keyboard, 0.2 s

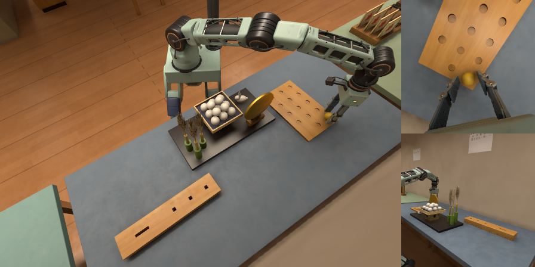R 496 728 460, -1 100 0, 21 0 98, 52. Base. Camera 772, -7 88 47, 100 8 0

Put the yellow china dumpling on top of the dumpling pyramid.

> x21
